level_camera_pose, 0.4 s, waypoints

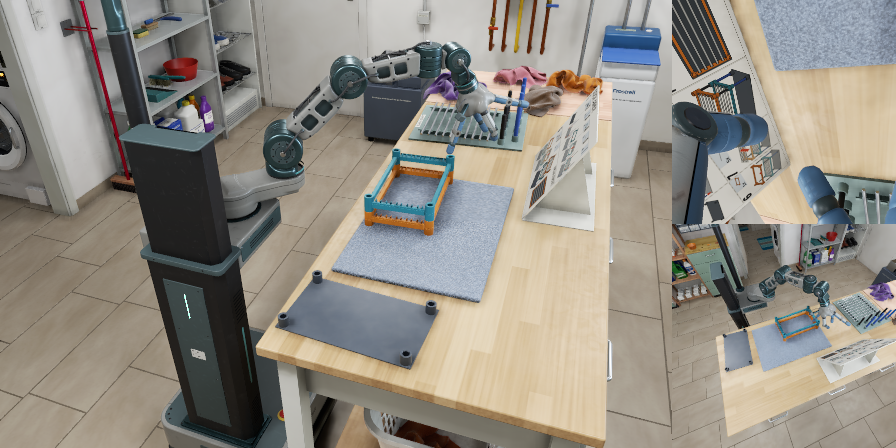R 417 733 1590, 46 88 10, -21 0 98, 40, tips 0 -30 157, 124 0 138, 0 29 157, -124 0 138. Base. Camera 1812, -2 55 84, 100 4 0
R604683648546588510479500598040t500500500i500500500m500500500r500500500 B500500500

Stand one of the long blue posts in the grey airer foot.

Rr499500500 B622499492
